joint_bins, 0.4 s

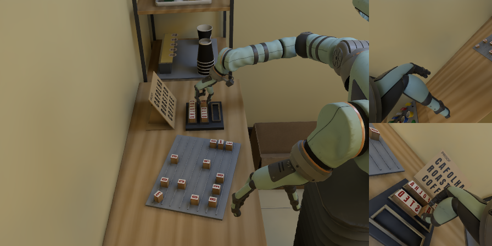R joints 14 72 -11 99 75 -61 39, 497 -458 62, 1 1 -100, 100 -3 1, 8, tips 13 25 104, 13 53 105, 5 37 53. L joints 14 111 28 122 130 -94 73, 392 324 392, 0 0 -100, -100 0 0, 81, tips 13 10 103, 18 -89 104, 3 -89 105. Torso joints 239. Base. Camera 491 738 903, 6 -78 -62, -100 -3 -6

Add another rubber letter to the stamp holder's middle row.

127 120 124 124 119 134 125 0 128 128 128 128 128 128 128 128 128 128 128 128 128 128 128 128 255 128 128 128 128 128 128 128 128 128 128 128 128 128
